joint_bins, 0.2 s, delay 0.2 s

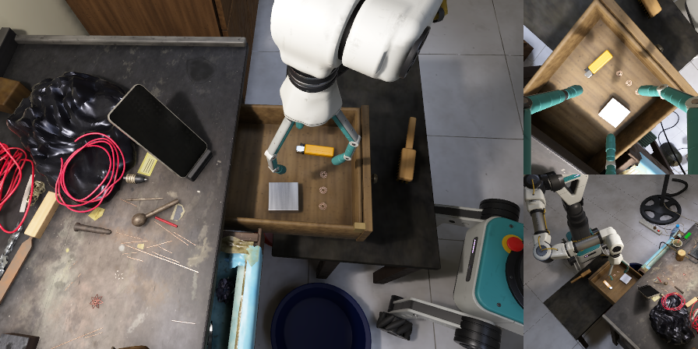R joints 76 20 -80 104 68 -97 -41, 575 26 231, 0 0 -100, -52 85 0, 95, tips 0 -55 200, 46 27 199, -46 27 199. Torso joints 208. Camera 500 294 771, 22 -33 -92, -92 -39 -8

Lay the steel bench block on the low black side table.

123 115 125 107 121 135 136 97 128 136 126 116 120 126 140 121 126 128
